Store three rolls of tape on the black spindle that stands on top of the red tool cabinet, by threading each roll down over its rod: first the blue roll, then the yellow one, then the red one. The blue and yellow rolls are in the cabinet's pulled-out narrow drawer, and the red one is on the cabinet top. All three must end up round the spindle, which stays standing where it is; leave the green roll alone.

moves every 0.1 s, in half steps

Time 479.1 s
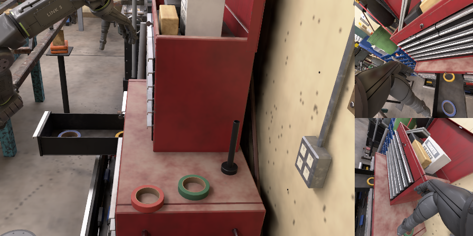C530 R461587504500600500564500577081t513490603i518589604m503590605r489590602l476588586e393580453 L399598585500600500436500423080t513510603i518411604m503410605r489410602l476412586e310566582

R496498500 L496498500
hold
Ri501500500r500491501l500498501
Rm501500500r500464495l502480506
Ri502500500m502500500r502446473l505455497 L497500499
Rr502456456l506448473
Rl504466460
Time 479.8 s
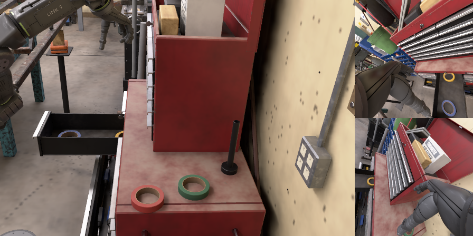C530 R461587504500600500564500577081t513490603i519589604m505590605r490544588l479555590e393580453 L399598585500600500436500423080t513510603i518411604m503410605r489410602l476412586e310566582

hold
Rl500500487
Ri500499500r500500495l500501495
R488516507500492500500t500506501i500491501m500494500e507516483
R474540519503482501500t500511501i500486501m500488500e519542460
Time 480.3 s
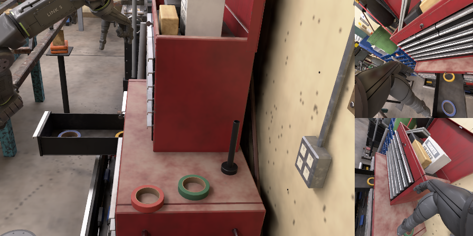C530 R461587504500600500564500577081t513489603i520588605m505589605r491533557l482533551e393580453 L399598585500600500436500423080t513510603i518411604m503410605r489410602l476412586e310566582

R458570532504468500500t500512501i500486501m500488500e528564443
R446592543505458502500t500513500i500488500m500488500e530574438
R440604549505452502500t500512500i500489500m500488500e528574443
R436608553505450502500t500513500i500489500m500488500e530574451
R434610554505450502500t500512500i500495500m500488500e533574461
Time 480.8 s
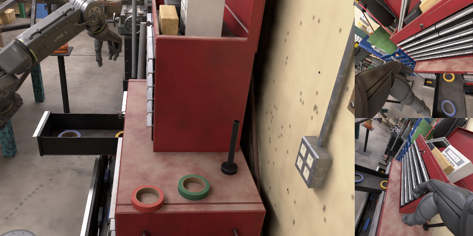C530 R452605513499600503541498591045t513510605i520566606m505569605r491533555l482533550e398594442 L399598584500600500436500423080t513510603i518411604m503410605r489410602l476412586e310566582

R434610554506450503500t500504500i500495500m500495500e537574468
R434612554506450503500t500503500i500497500m500495500e546576475
R437610555506450503500t500499500i500499500m500499500e553576485
R437608560506450503500t500510499i500495499m500494499e560572497
R439604563506448503500t500502500i500499500m500499500e560562506
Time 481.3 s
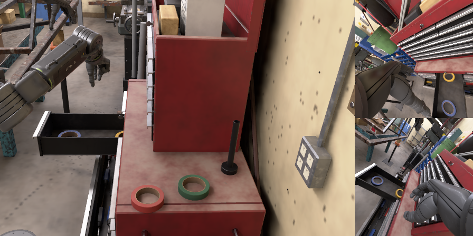C530 R439628524496600506507494600032t513517605i520561605m505561605r491533555l482533550e407609437 L399598585500600500436500423080t513510603i518411604m503410605r489410602l476412586e310566582

R438600570506448503500t500507499i500496499m500496499
R440598574507450501500t500498500i500501500m500501500
R441594580507450501500
R443592584507450501500
R446588589506450503500
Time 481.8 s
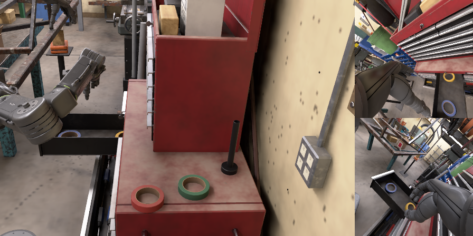C530 R427649539492599508471490595028t513519604i520559605m505560605r491533555l482533550e423621444 L399598585500600500436500423080t513510603i518411604m503410605r489410602l476412586e310566582

R448586592506450503500
R448584597506452503500
R447582599508452502500e570662644
R446580602508452502500e547610636
R444580601507450501500e533566628 L493498499
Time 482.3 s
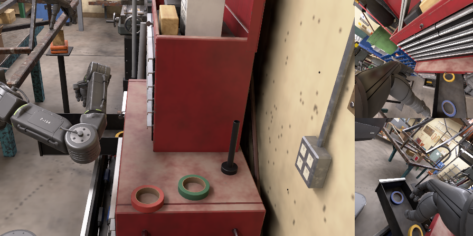C530 R418666559486599508441485579029t513519604i520560605m505560605r491533555l482533550e442654470 L400598585500600500436500423080t513510603i518411604m503410605r489410602l476412586e310566582

R444580601507450501500e526542623
R446582600507450501500e518534620
R447582599507450501500e511526624
R449582599507450501500e503524626
R449584599507450501500e495518628
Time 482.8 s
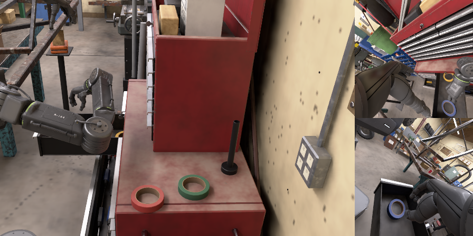C530 R408682577483598507419482556029t513519604i520560605m505560605r491533555l482533550e445661496 L399598585500600500436500423080t513510603i518411604m503410605r489410602l476412586e310566582

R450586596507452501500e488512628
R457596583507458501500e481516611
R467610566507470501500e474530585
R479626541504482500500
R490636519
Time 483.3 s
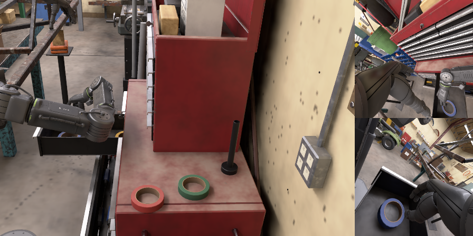C530 R399701595480598505406479528029t513519604i520560605m505560605r491533555l482533550e441667517 L399598585500600500436500423080t513510603i518411604m503410605r489410602l476412586e310566581

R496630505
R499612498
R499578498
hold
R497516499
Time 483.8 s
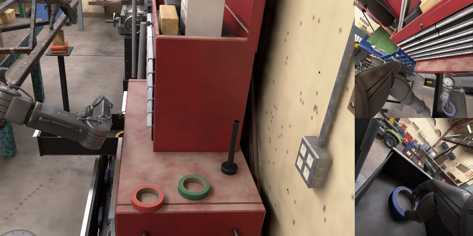C530 R398724596480598505406479526029t513519604i520560605m505560605r491533555l482533550e436676518 L399598585500600500436500423080t513510603i518411604m503410605r489410602l476412586e310566582

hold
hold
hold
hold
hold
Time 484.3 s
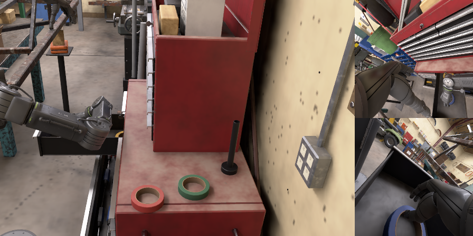C530 R398725596480598506406479526029t513519604i520560605m505560605r491533555l482533550e436676518 L399598585500600500436500423080t513510603i518411604m503410605r489410602l476412586e310566582

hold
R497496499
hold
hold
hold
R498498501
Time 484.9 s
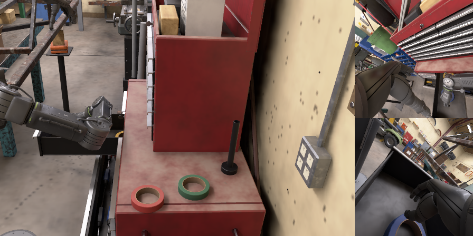C530 R398725596480598506406479526029t513519604i520560605m505560605r491533555l482533550e436676518 L399598585500600500436500423080t513510603i518411604m503410605r489410602l476412586e310566582

R507492501500510500500
R518484499499522498500
R529478495499536498500e520482462
R537478493498542496500
R540484494498546496500
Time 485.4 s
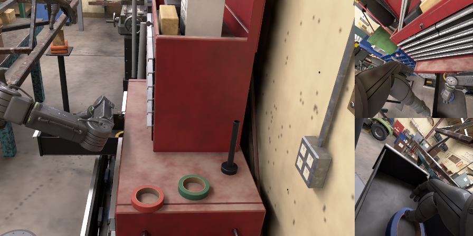C530 R403722596483598508412481544029t513519604i520560605m505560605r491533555l482533550e439674513 L399598585500600500436500423080t513510603i518411604m503410605r489410602l476412586e310566582

R541490496498548496500
R539498497498548496500
R539506497499548498500
R539514497499546498500
R537520496499544498500
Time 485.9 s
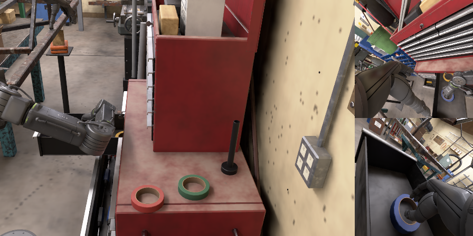C530 R412723595488599512431483571029t513519604i520560605m505560605r491533555l482533550e441671504 L399598585500600500436500423080t513510603i518411604m503410605r489410602l476412586e310566582

R530520497498538496500
R521518497499530498500
R512510498499518498500
hold
hold
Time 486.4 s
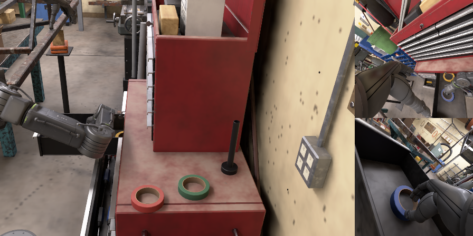C530 R416725595491599513444484581029t513519604i520560605m505560605r491533555l482533550e441671500 L399598585500600500436500423080t513510603i518411604m503410605r489410602l476412586e310566582

hold
hold
R501520497
R504538495t500502500i500498500m500498500e495510503
R504550495t500503500i500499500m500499500
R503546496t501509498i500497499m500497499r500501499l501500499
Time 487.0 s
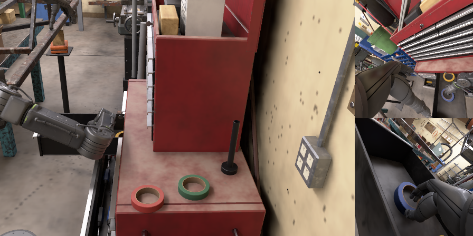C530 R417731594491599513444484581025t513521604i520558605m505559605r491533555l482533550e441673500 L399598585500600500436500423080t513510603i518411604m503410605r489410602l476412586e310566582

R501532497t500500501i500500501m500500501r500501500l501500500
Rt500505499i500497500m500497500
Rt500510498i499494499m500494499r500500498l500500498
Rt501513497i499493498m500493498
Rt501512496i499493498m500493497
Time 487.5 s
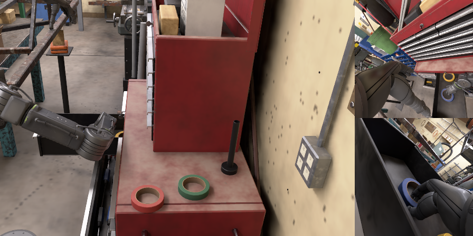C530 R418735594491599513444484581014t513528603i519555605m505554604r492534553l482533548e440674500 L399598585500600500436500423080t513510603i518411604m503410605r489410602l476412586e310566582

Rt501512496i500493498r500500498l501500498
Rt501512496i500492498m500493498r500500498
Rr500500498l500500498
Rt501513496i499492498r500500498l500500498
Rm499493497r500500498
hold
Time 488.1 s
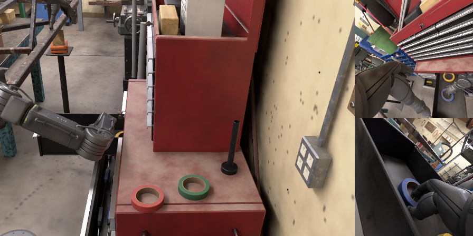C530 R418734594491599513444484581013t513528603i520554605m506553605r492534550l482533545e440674500 L399598585500600500436500423080t513510603i518411604m503410605r489410602l476412586e310566582

Rt501514495i499492498r500501498l500501498
R497480499
R496446500
R497406499
R497376499t502514495r500501499l500501500
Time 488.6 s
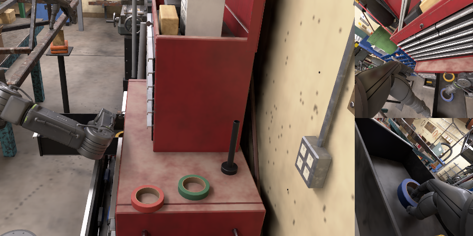C530 R417728594491599513444484581013t513528603i520553605m505553604r492534548l482534543e441672499 L399598585500600500436500423080t513510603i518411604m503410605r489410602l476412586e310566582

R496358502500508500500
R495352503502520499500e524436485
R493350499502534499500e522434481
R498354492503542501500e518436474
R508364477503548501500e513440461
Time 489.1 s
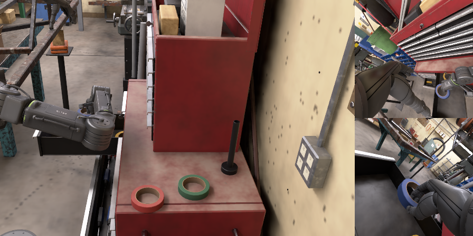C530 R417699594494599515456484589013t513528603i520554605m505553604r492535548l482535543e446659495 L399598585500600500436500423080t513510603i518411604m503410605r489410602l476412586e310566582

R524378457503550501500
R541394434503550501500
R556408415503548501500
R564418401503548501500
R568426395503548501500
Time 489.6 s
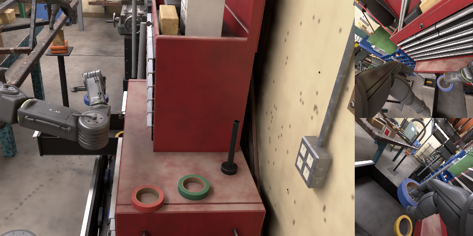C530 R425679583499598518486482597013t513528603i520554605m505553604r492535548l482535543e445648479 L399598585500600500436500423080t513510603i518411604m503410605r489410602l476412586e310566582

R568428390502548499500
R566430387502548499500
R562432384502548499500
R556434381502550499500
R551434376502550499500
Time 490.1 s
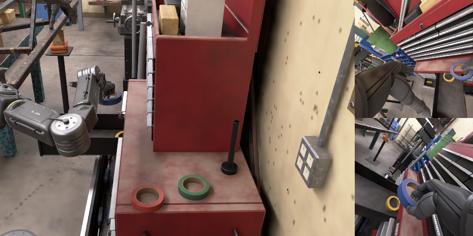C530 R440663559506598519523480595013t513528603i520554605m505553604r492535548l482535543e435637454 L399598585500600500436500423080t513510603i518411604m503410605r489410602l476412586e309566582

R547438374502550499500e408466398
R541440371502548499500
R537442368503548501500
R534444365503548501500
R534444365503548501500
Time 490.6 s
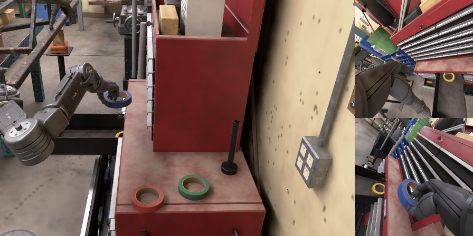C530 R450651532513597518554478581013t513528603i520554605m505553604r492535548l482535543e414631435 L399598585500600500436500423080t513510603i518411604m503410605r489410602l476412586e310566582

R535446369502548499500e401494449
R545448378500550500500e422498461
R561454391500548500500e452498478
R582460408500546500500
R604470432500540500500
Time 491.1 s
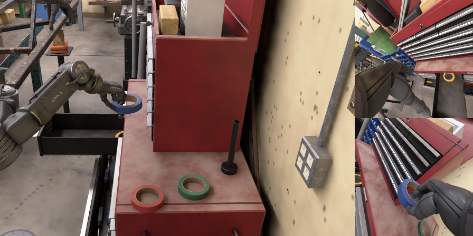C530 R460641508518597514578477559013t513528603i520554605m505553604r492535548l482535543e400630427 L399598584500600500436500423080t513510603i518411604m503410605r489410602l476412586e310566582

R625480457500536500500
R639488479500530500500
R647494493499528498500
R650498503499526498500
R649500505498526496500
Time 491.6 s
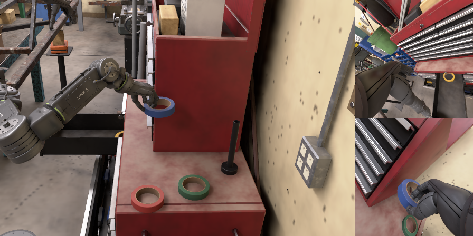C530 R485639503520597510588477542013t513528603i520554605m505553604r492535548l482535543e413628435 L399598585500600500436500423080t513510603i518411604m503410605r489410602l476412586e310566582

R648500508499526498500
R648500508499526498500
R648502508499526498500
R648504508499528498500
R645504507499528498500
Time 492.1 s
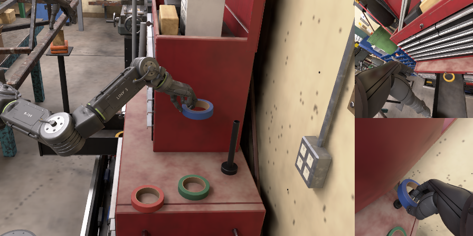C530 R519638504522597506594477524013t513528603i520554605m505553604r492535548l482535543e435635454 L399598585500600500436500423080t513510603i518411604m503410605r489410602l476412586e309566582

R644504508499526498500e579518653 Le503500496
R626506509499522498500
R602504511496518497500
R567502509496512497500
R535500506
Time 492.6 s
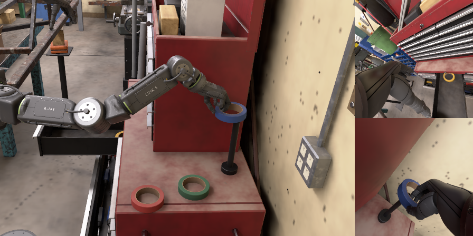C530 R542639505522597504597478510013t513528603i520554605m505553604r492535548l482535543e447635482 L399598585500600500436500423080t513510603i518411604m503410605r489410602l476412586e309566581

Ri499491497m500494498r500501499
hold
hold
hold
hold
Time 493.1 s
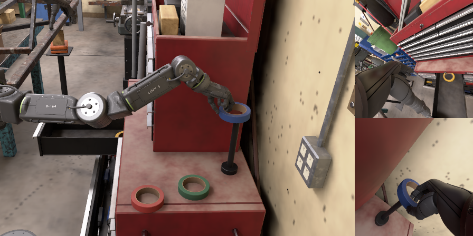C530 R546639505523597502597477508013t513528603i520553605m506553605r492536547l482535543e447633485 L399598584500600500436500423080t513510603i518411604m503410605r489410602l476412586e309566581

hold
R494498501
hold
hold
hold
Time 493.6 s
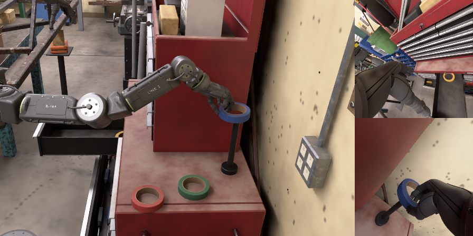C530 R546639506523597502597477508013t513528603i520553605m506553605r492536547l482535543e447634485 L399598585500600500436500423080t513510603i518411604m503410605r489410602l476412586e309566581

hold
R488532500
R483568498
R485608497
R489628497
R493638499
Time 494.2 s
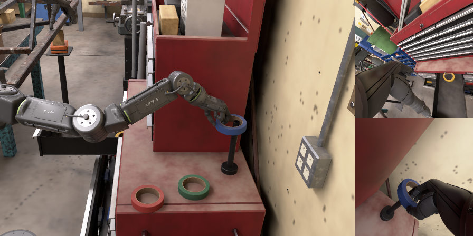C530 R544651505523597502597476508013t513528603i520553605m506553605r492536547l482535543e445642476 L399598585500600500436500423080t513510603i518411604m503410605r489410602l476412586e309566581

R496640500
R498632501
R503620501
R506602499
R509584500
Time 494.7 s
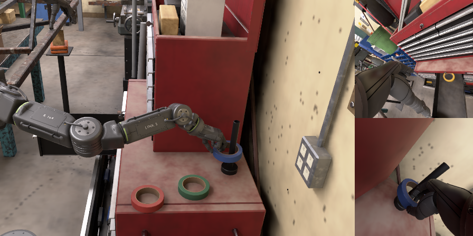C530 R545680506523597502597477508013t513528603i520553605m506553605r492536547l482535543e443650472 L399598585500600500436500423080t513510603i518411604m503410605r489410602l476412586e309566582

R506564499
R503550501
R497542499
R496536500t501511497i499493498m499495499
R493524499t500504499i500498499m500498499
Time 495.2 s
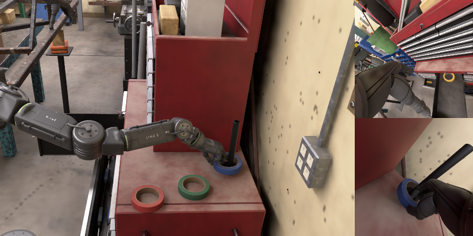C530 R546692506523597502597477508013t513528603i520553605m506553605r492536547l482535543e443654474 L399598585500600500436500423080t513510603i518411604m503410605r489410602l476412586e309566581

Rt500499500i500501500m500501500
R493502499i500502500m500502500
Rt500499499i500502500m500503500
hold
Ri500501500m500501500
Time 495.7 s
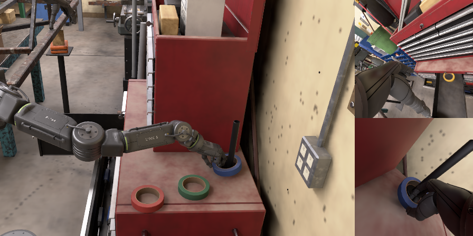C530 R546694506523597502597477508017t513526603i520556605m506556605r492536547l482535543e443654474 L399598585500600500436500423080t513510603i518411604m503410605r489410602l476412586e309566581

hold
hold
R498500501
R500502500t500498501i500498500m500498500r500498509l501498507
Rt500500501i500496500m500496500
Rt500501501m500495500
